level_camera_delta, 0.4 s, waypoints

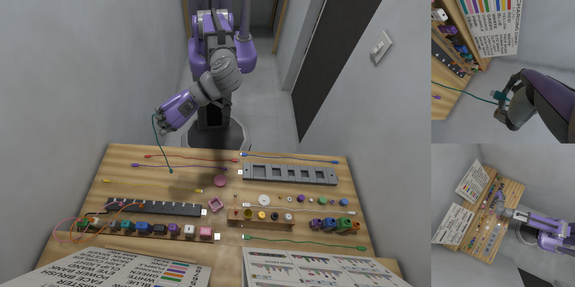R -165 472 391, -73 59 34, -42 0 -91, 0, tips 18 34 104, 20 61 105, 7 33 70, -8 29 64, -17 31 57. Base. Camera 891, -2 83 55, 100 2 0

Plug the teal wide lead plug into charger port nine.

R452554508500500500500t501509494i501490495m500500500r499501499l501500501 B500500500
